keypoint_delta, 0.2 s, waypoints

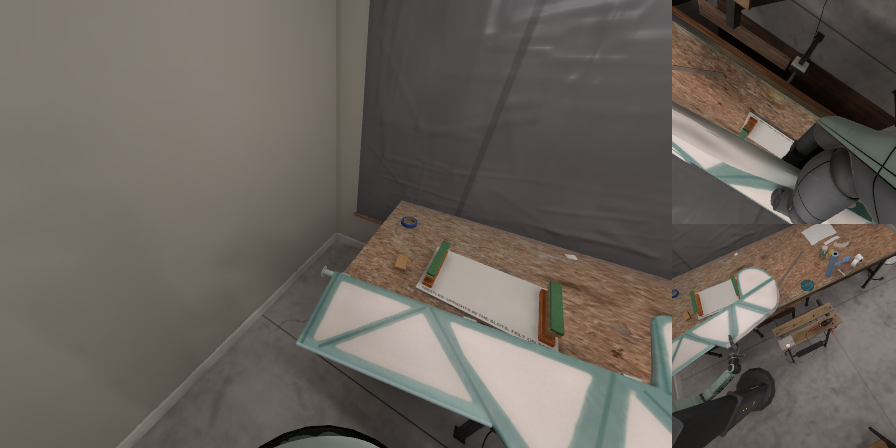R 462 663 68, 57 -37 74, 18 93 33, 11, tips 19 47 147, 27 76 151, 4 77 152, -17 76 147. Base. Head -8 37. Camera 1818, 0 61 79, 100 0 0

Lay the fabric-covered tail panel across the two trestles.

R500502503499497498496476493t504528488i499474491m501482493r502490497 B515500489
